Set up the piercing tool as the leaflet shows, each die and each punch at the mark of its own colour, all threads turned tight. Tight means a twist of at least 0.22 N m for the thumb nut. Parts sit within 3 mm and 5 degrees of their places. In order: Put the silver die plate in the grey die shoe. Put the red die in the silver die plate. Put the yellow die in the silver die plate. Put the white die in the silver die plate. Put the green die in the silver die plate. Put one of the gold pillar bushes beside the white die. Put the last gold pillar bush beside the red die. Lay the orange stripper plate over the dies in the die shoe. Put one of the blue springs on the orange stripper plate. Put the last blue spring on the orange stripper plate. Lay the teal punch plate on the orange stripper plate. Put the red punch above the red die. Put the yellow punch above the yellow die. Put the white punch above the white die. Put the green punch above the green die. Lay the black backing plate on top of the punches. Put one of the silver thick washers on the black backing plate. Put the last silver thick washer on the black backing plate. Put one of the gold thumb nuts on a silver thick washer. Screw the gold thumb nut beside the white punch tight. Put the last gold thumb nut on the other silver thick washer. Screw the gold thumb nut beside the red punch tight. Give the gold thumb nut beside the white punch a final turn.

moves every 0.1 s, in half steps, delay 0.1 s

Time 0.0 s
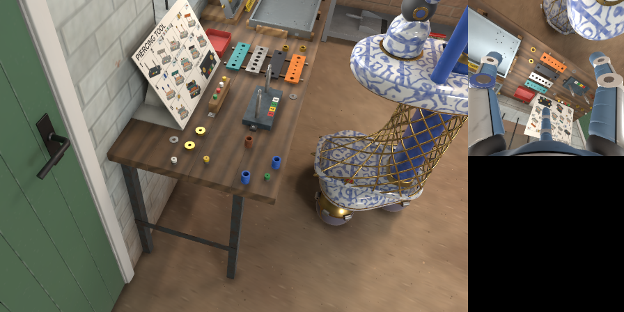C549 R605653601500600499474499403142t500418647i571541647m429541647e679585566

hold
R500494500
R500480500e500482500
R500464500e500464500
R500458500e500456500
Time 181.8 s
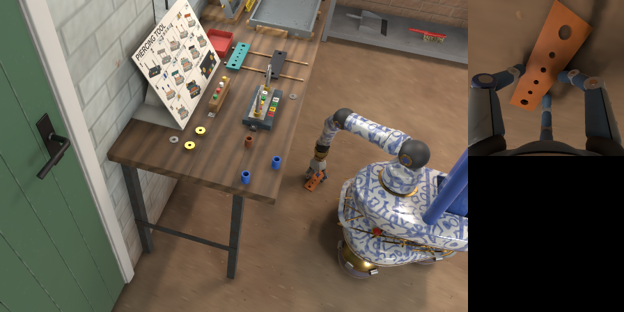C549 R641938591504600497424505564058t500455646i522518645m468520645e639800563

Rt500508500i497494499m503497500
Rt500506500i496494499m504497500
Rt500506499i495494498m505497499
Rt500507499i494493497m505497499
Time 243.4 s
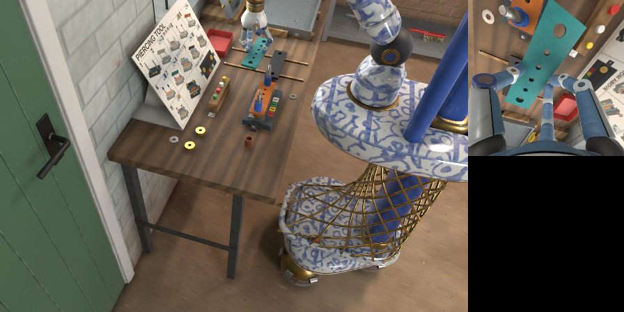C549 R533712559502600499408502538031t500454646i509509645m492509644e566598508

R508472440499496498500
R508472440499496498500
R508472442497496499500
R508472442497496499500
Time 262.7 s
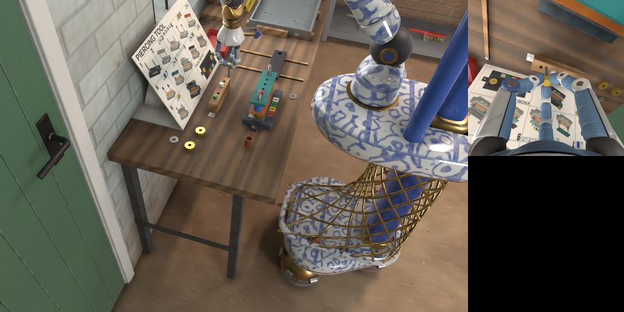C549 R514717542499600500454500411009t500489646i511507646m488507646e564601510

R574462439e557442454
R573462437
R573462437
R569464443
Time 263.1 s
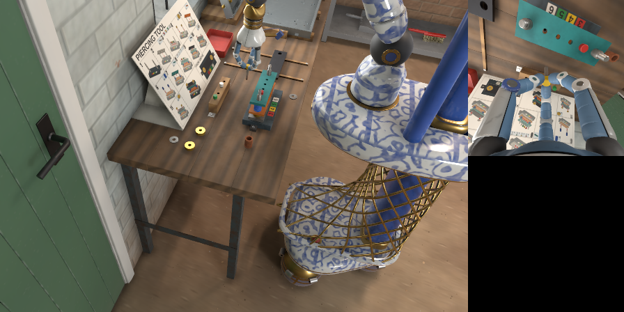C549 R530708528499600501454500411009t500489646i511507646m488507646e577587500

R560472451
R540494466
R520514481
R508514492
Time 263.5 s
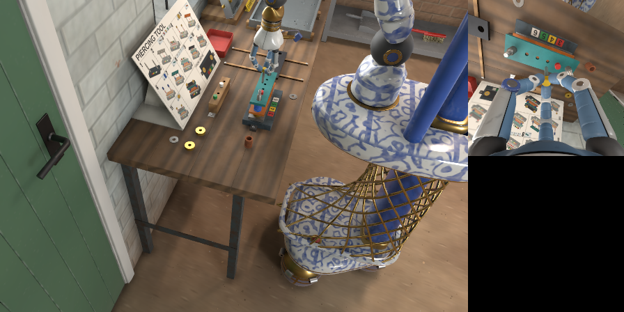C549 R541704519499600500454500411009t500489646i511507646m488507646e589580495

hold
hold
hold
hold
hold
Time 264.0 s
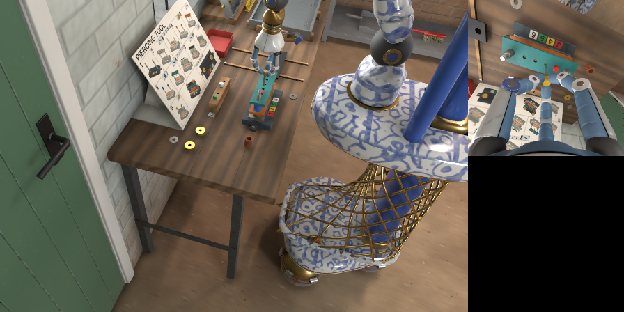C549 R541706518500600500454500411009t500489646i511507646m488507646e589580495

hold
R500502500
R500506500498500501500
R501510502
R501512502
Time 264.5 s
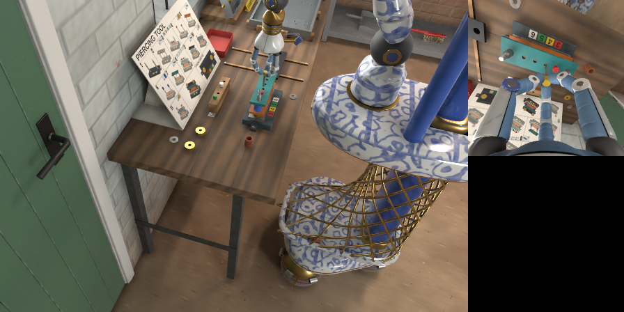C549 R541707518500600499454499411009t500489646i511507646m488507646e588581495

R501510502
R500510500499500503500
R500510500
R500510500500500500500
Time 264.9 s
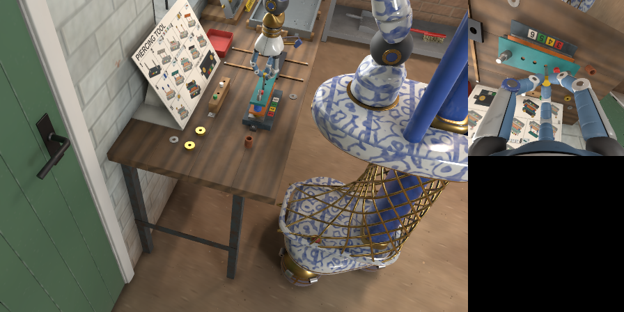C549 R541709518498600499454498411009t500489646i511507646m488507646e587581496

R500510500
R500510500
R500506500
hold
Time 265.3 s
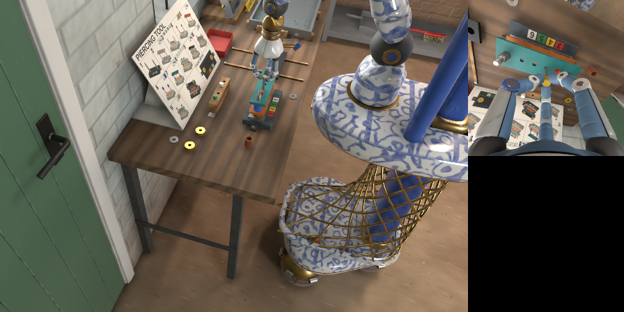C549 R541712518499600499454498411009t500489646i511507646m488507646e585582497

hold
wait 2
R500514500
R500530500
R500536500
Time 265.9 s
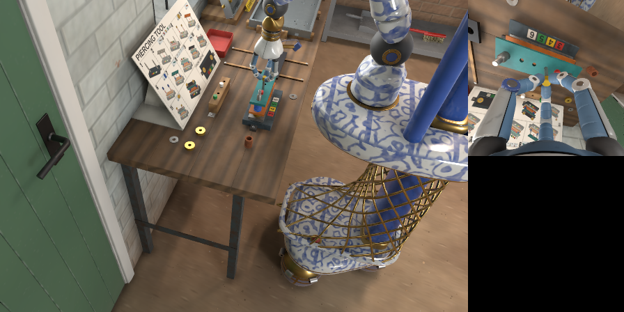C549 R541713518499600499454499411009t500489646i511507646m488507646e584583497

R500534500t500508496i490494494m509495495
R500528500t500503499i497498499m503498499
R500522500t500499500i501500500m499500500
R500512500t500499500i501501500m499501500
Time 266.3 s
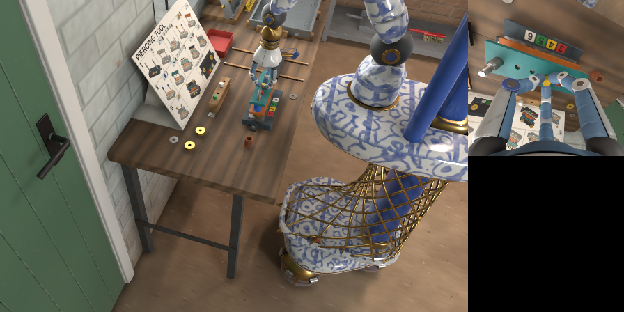C549 R541720518499600499454499411010t500488647i512507646m488507646e578587500

Rt500498500i501501500m498501500
Rt500498500i502501500
R500496500t500496500i503502500m497502500
R500482500i502501500m499501500
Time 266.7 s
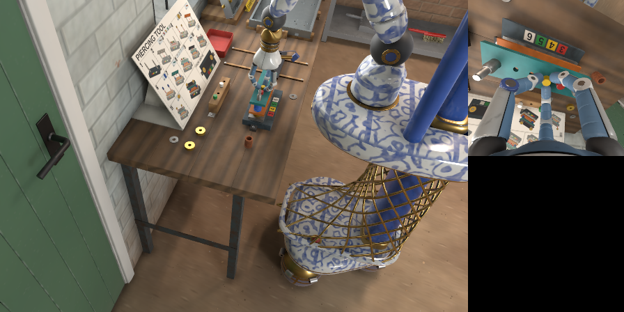C549 R541722518499600499454499411014t500486647i514508647m486508646e577587500

R494468502500502500500t500497500
R473474513500510500500t500497500i502501500m498501500
R447488529500516500500t500497500
R426508540499522498500
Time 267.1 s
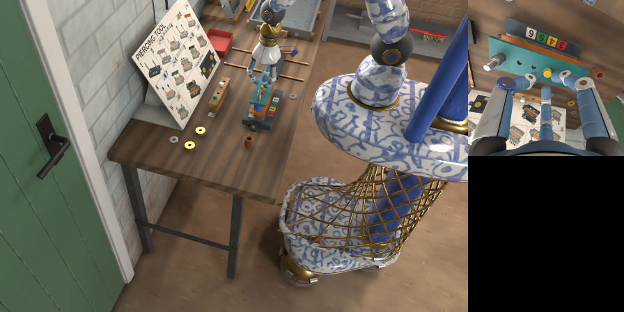C549 R539717520499600499451499413020t500482647i516509647m485509646e579586499

R415522544499524498500e433548511
R411528546502524499500
R411528546503524501500
R418528543501522502500
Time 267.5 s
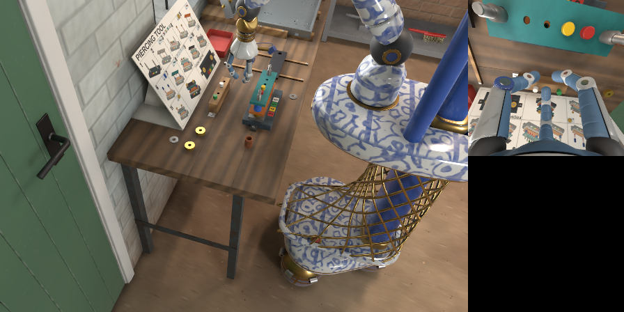C549 R521721529500600499437500423024t500480647i517510647m483510646e566596501

R431528538501518502500
R456530525501512502500
R479528511501506502500
R493516503
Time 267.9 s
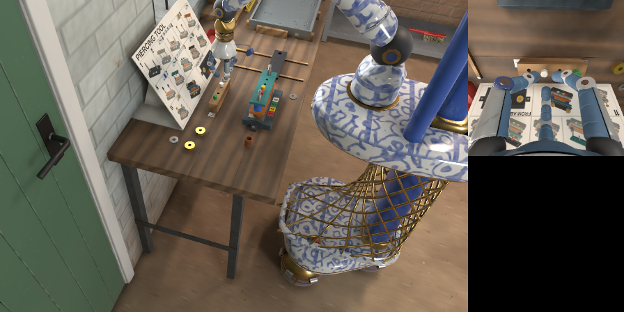C549 R506727537501600500427500432024t500480647i517510647m483510646e556608505

R498506501
hold
hold
hold
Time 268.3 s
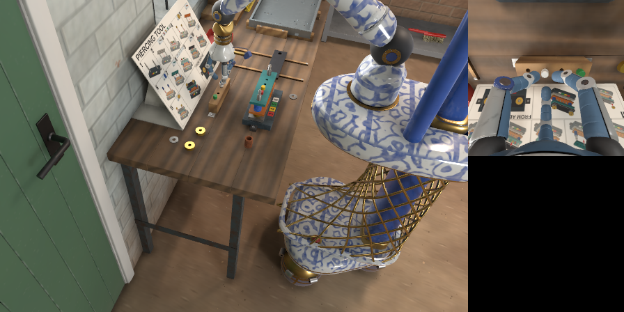C549 R505730538500600500426500432024t500480647i517510647m483510646e554610506

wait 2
R501512502
R502526504t500503500i497498500m502499500
R502530504t500505500i495497500m504497500
R501524502t500505500
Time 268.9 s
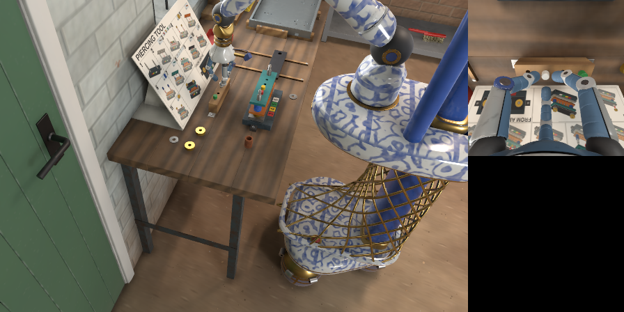C549 R506732538500600500426500432023t500481647i517510647m483510646e554611507

R500512500t500505500i495497500m504497500
Rt500505500i495497500m504498500
R500500500t500501500i499499500m504498500
Rt500503498i496498497m503498498
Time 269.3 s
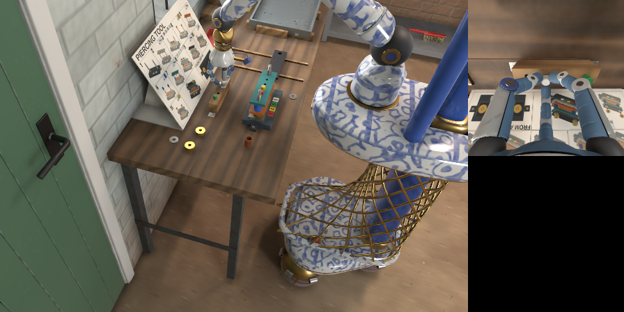C549 R506736538500600500426500432012t500486647i512507648m487507647e552613507

Rt500507496i491495494m508495495
R500498500t500511495i486492492m511493493
R500484500t500508497i490494495m509495495
R500466500t500508496
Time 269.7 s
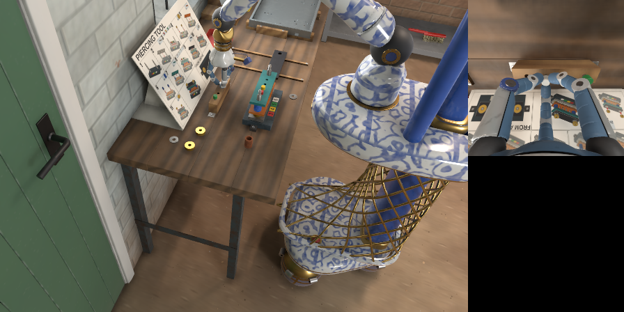C549 R505736538500600500426500432010t500487646i511506646m488506646e552613507

R502456499
R502450499
R504448500500502500500
R513448499500506500500
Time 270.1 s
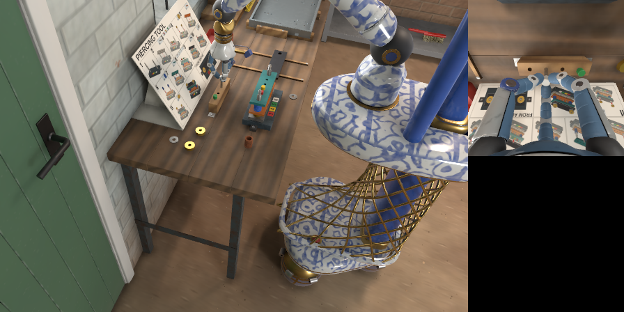C549 R506727538500600500426500432010t500487646i511506647m488507646e556608506

R538450493499514498500e531458476
R566454487499522498500
R583458485500526500500i489494494m510494494
R590460486500528500500t500509496i488493493m511493494
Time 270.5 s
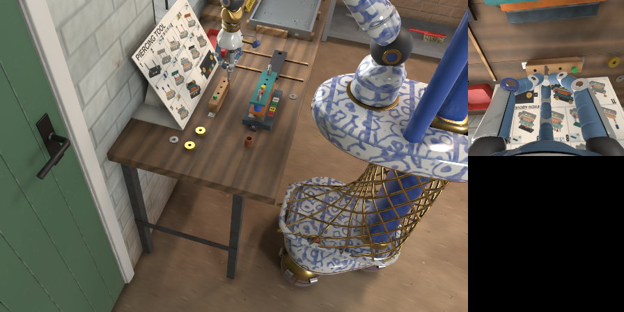C549 R514716537500600500420500440010t500487646i511506647m488507646e564598502

R592460486499528498500t500510495i486492492m512493493
R591460484499528498500m513493492
R585464486499524498500
R573474489499520498500
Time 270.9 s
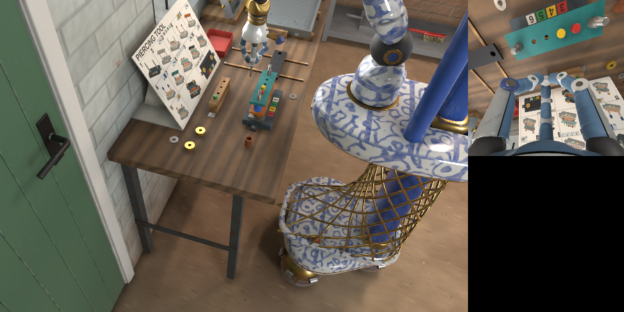C549 R534707533498600500409499459010t500487646i511506646m488507646e579585497

R549494493500516496500
R524512496500508496500
R508514499499502498500t500509496i488493493m511494494
Rt500507497i490494495m509495496
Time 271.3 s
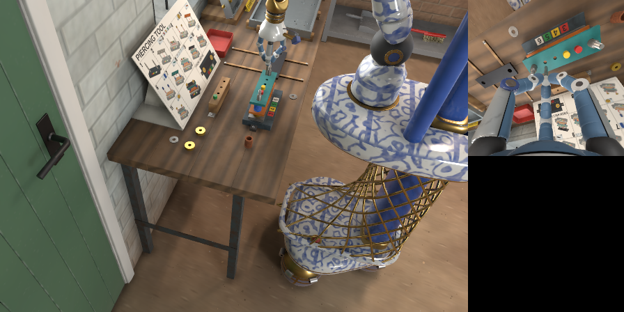C549 R545705531500600500405500470010t500487646i511506646m489506646e587581495

hold
Rm509495495
hold
hold
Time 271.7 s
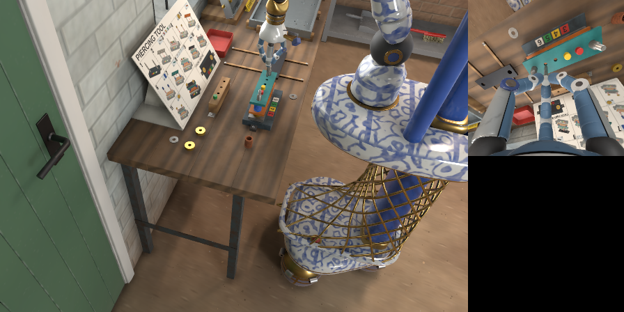C549 R545706531500600500405500470010t500487647i511506647m488507646e586582495

hold
R502502499
R502506499
R502510499503500501500
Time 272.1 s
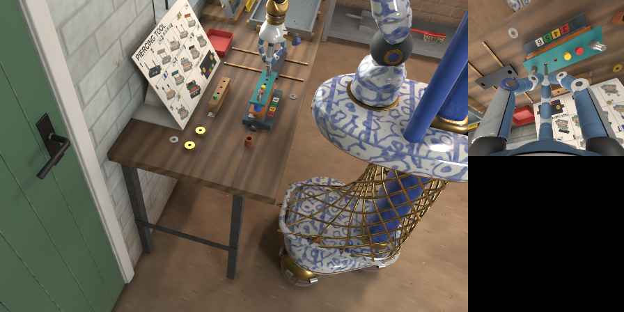C549 R545706531500600500405500470010t500487647i511506647m488507646e586582496

R500510500
R500510500
R501512502501502502500
R500512500
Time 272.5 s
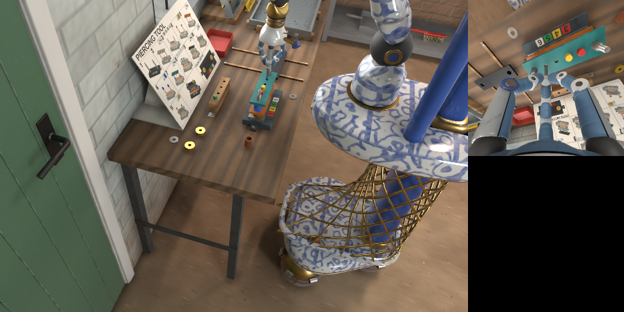C549 R545708531499600501405500470010t500487647i511506647m488507646e585582496

R502510499500500500500
R500508500
R500508500
hold
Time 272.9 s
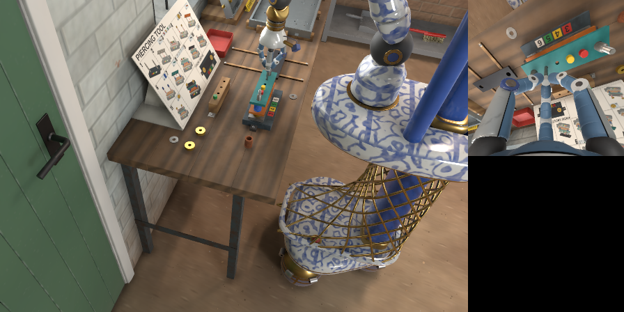C549 R546711531499600502405500470010t500487647i511506647m488507646e583583496

hold
R500500500
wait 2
R500502500
R500514500
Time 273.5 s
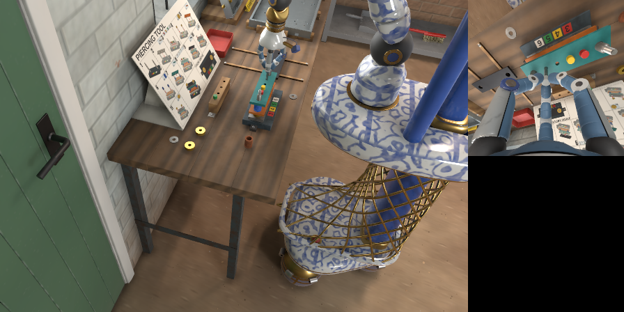C549 R546711531499600502405500470010t500487647i511506647m488507646e583583497

R500530500
R498536501
R500536500t500506497i493496496m507496496
R500530500t500502499i497499499m502499499
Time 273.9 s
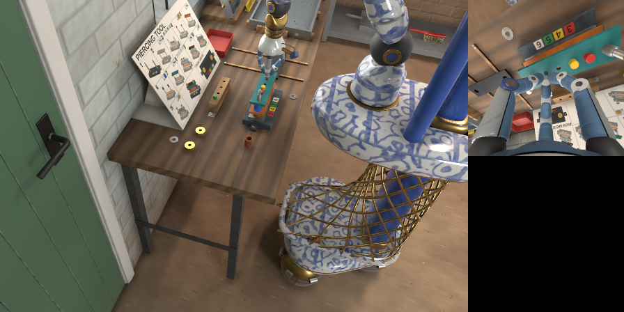C549 R546719531499600502405500470010t500487647i511506647m488507646e577587500

R500522500t500499500i501500500m499500500
Rt500499500i501500500m499501500
R500502500t500498500i502501500m499501500
Rt500498500i502501500m498501500
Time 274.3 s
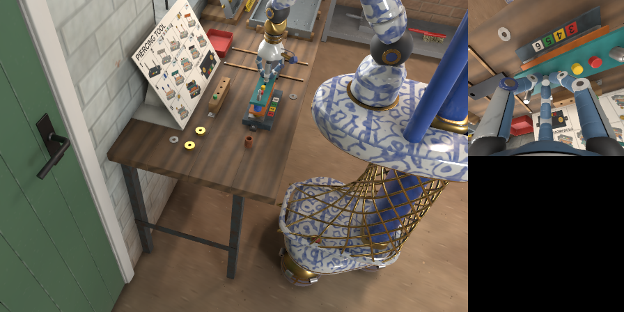C549 R546722531499600502405500470014t500485647i512507647m487507647e575588501

R500498500t500496500i504502500m497502500
R500484500t500496500m498501500
R497468499i503502500
R481458495500498500500t500498500i502502500m499501500e515486474
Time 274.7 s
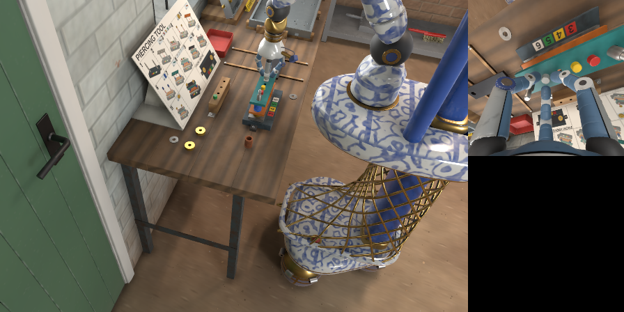C549 R545719531499600502405500470020t500481647i516509647m484509647e576588500

R458458492500496500500
R433486485499496498500m499501500
R415516479499496498500
R406530479498496501500
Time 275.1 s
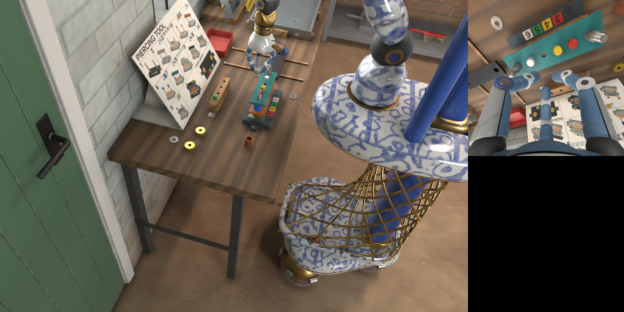C549 R534714529500600501405500468023t500480647i517510647m483510647e576587496

R406530479498496501500
R406532479498494501500
R406532479
R416530481501496502500
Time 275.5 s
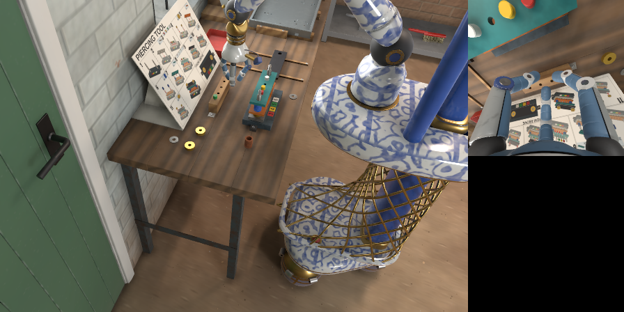C549 R513721524501600500407501464024t500480647i517510647m483510647e562598494

R430530484501496502500
R455530491
R479528496
R496518500498500501500e490514498
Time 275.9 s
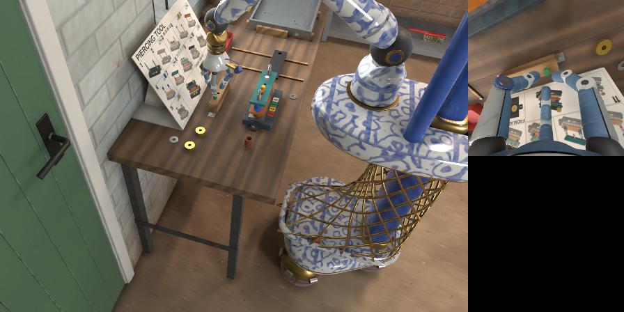C549 R500728521501600501407501462024t500480647i517510647m483510647e553608493

hold
R500500500
hold
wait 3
R500514500
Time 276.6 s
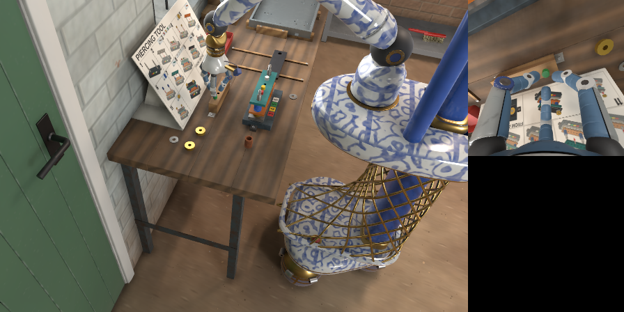C549 R500730521500600500407500462024t500480647i517510647m483510647e552610493

R500528500t500503500i497498500m502498500
R500530500t500505500i495497500m504497500
R501524502t500505500m504497500
R501512502t500505500i495497500m505498500
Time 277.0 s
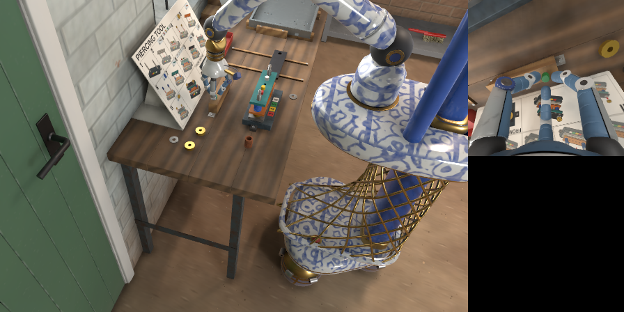C549 R500734521500600500407500462019t500482647i515509647m485509647e550613494

R500502500t500505500i495497500m505498500
Rt500501500i497498500m505498500
Rt500503498i496497497m504498497
Rt500507496i490494494m509495494
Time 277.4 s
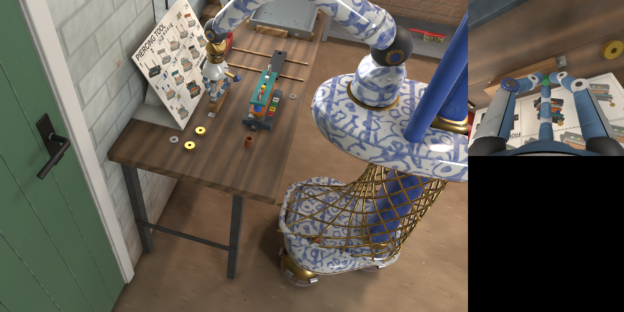C549 R500736521500600500407500462012t500486647i512507648m488507648e549614494

R500498500t500512494i486492491m513492491
R500484500i486492491
R500466500
R501454502
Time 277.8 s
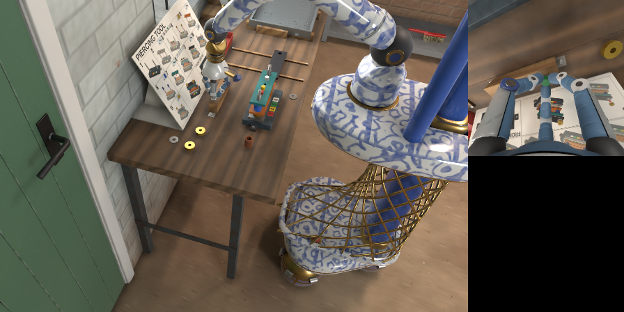C549 R500735521500600500407500462009t500487646i511506646m489506646e550613494

R503448501i487492492
R507446501500496500500
R518446501500494500500
R545450505500488500500
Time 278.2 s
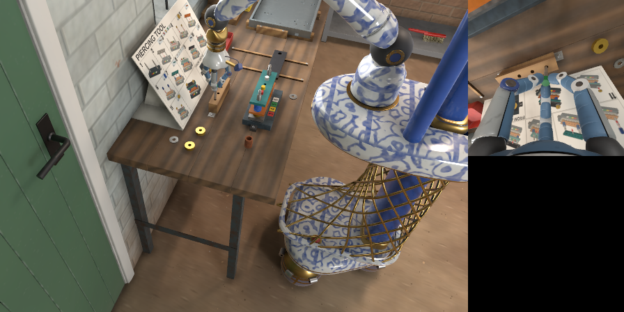C549 R501724521500600500408500461009t500487646i511506646m489506646e555606493

R575456508500482500500
R590460508500480500500
R597462509501478497500
R597462509501478497500
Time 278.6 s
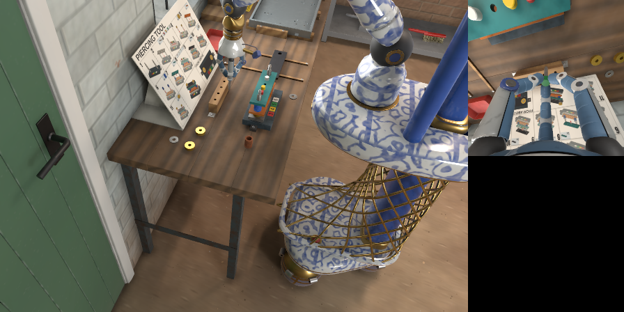C549 R515713522499600500413499451009t500487646i510506646m489506646e567594494

R595462510501478497500
R589464510499480498500
R577472509499482498500
R552494506501488497500
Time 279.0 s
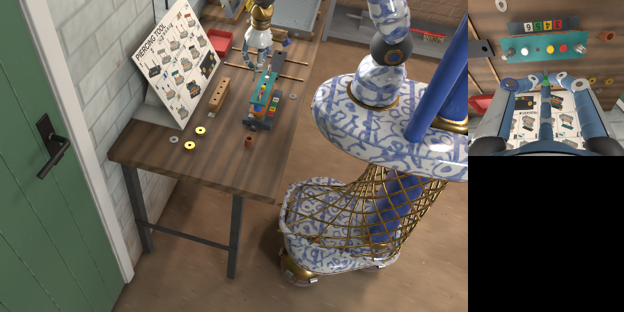C549 R536705524499600500422499437009t500487646i510506646m489506646e584583495

R528514504501494497500
R510514502
hold
hold
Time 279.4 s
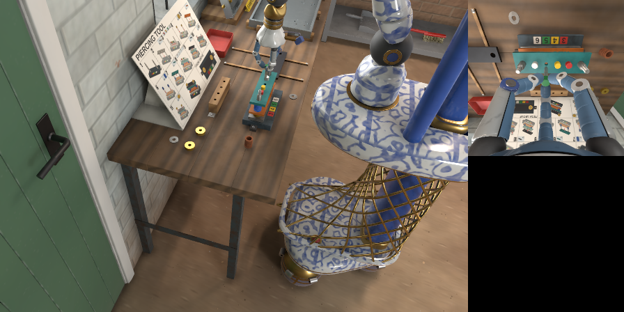C549 R543706525500600500426500432009t500487646i510506646m489506646e588581495

hold
hold
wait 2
R502502499
R501506497
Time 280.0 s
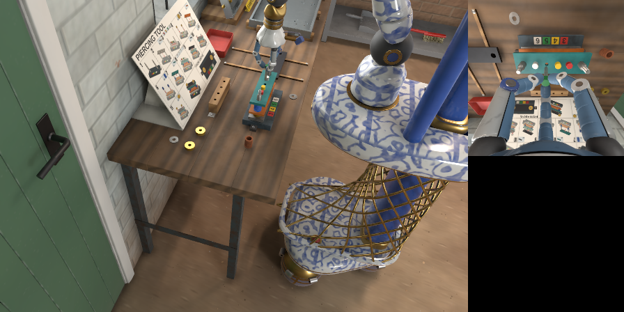C549 R543706525500600500426500433009t500487646i510506646m489506646e587581495

R499510498
R499510498
R501510497502500499500e488504492
R501510497
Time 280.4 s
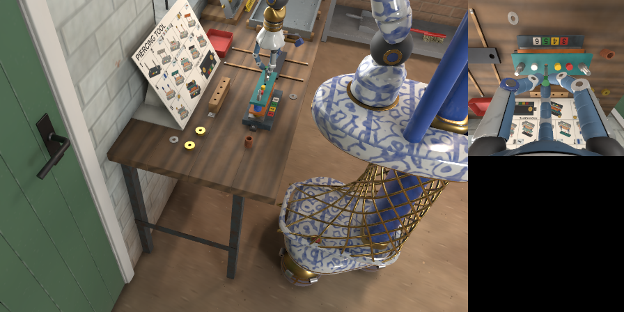C549 R543708525500600500426500433009t500487646i510506646m489506646e586582496

R499510498
R498510501
R500510500
R500510500
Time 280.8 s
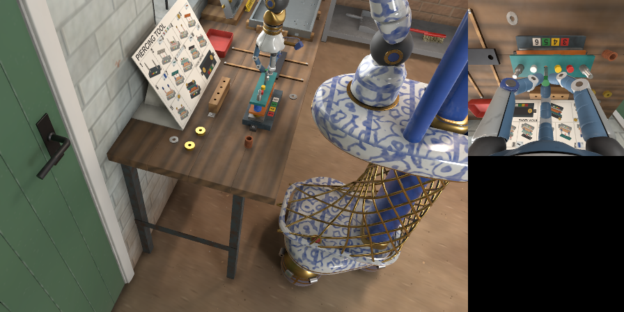C549 R543710524501600501426501433009t500487646i510506646m489506646e584583495

R500506500i488491492m513493492
hold
R500500500
hold
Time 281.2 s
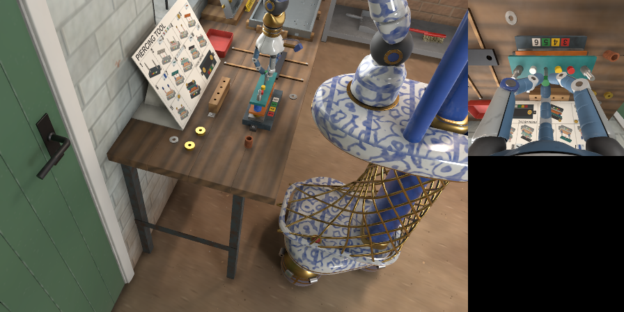C549 R543712524501600501426501433009t500487646i511506646m489506646e583583495

hold
R500512500
R500524500
R500532500
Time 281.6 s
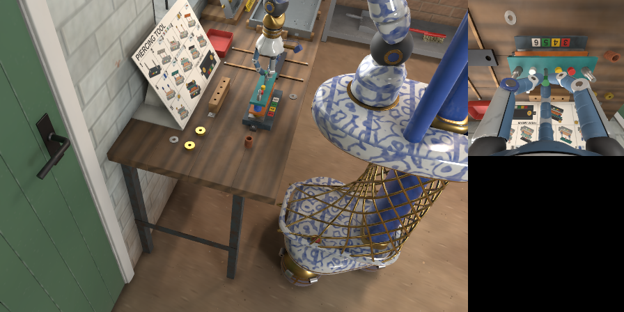C549 R543714524501600501426501433009t500487646i511506646m489506646e582584496

R500532500t500509496i491494495m510495495
R500528500t500503499i497498499m503498499
R500520500t500499500i501500500m499500500
R500510500t500499500i501500500m499500500
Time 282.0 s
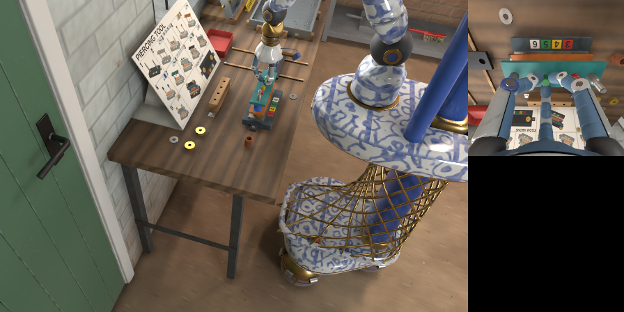C549 R543720525501600501426502433011t500486647i512507647m488506647e577587498

Rt500498499i501501499m499501499
Rt500498499i502501499m498501499
R500496500t500497500i503502500m497502500
R500482500
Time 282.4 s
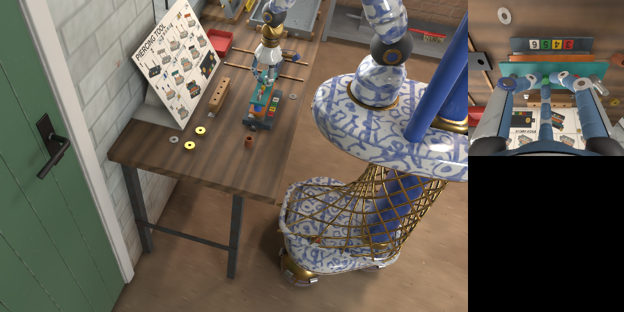C549 R543721525501600501426501433015t500484646i513508646m487507646e576588498

R501466502500502500500t500497500i503502500m497502500
R505452513500512500500t500492500i507504500m493504500
R507446527499522498500t500487500i511507500m489507500
R511458547499528498500t500484500i515509500m485509500
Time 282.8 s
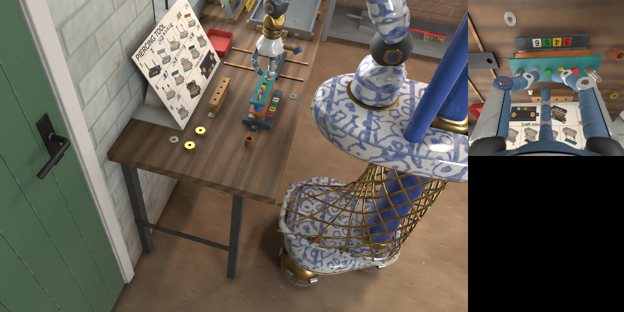C549 R544713526501600501422501437027t500477646i519511646m481510646e581584497

R516476563500528500500t500483500i516509500m484510500
R516484569500526500500t500482500i517509500m484510500
R518488568500526500500t500486500i513508500m487508500
R517490571500526500500
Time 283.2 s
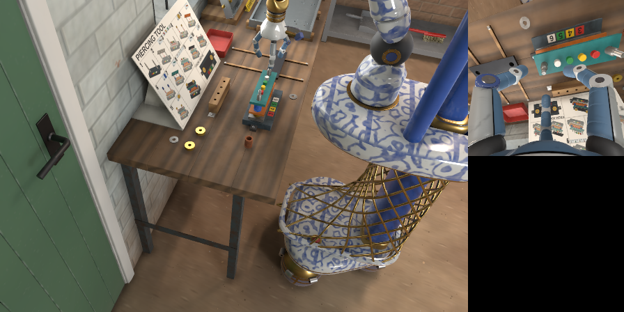C549 R547707540501600500411501455070t500456647i537521647m463522646e584583500

R517492571500526500500
R517494571500528500500i502501500
R517496571501528502500t500499500e485516526
R519504570501528502500
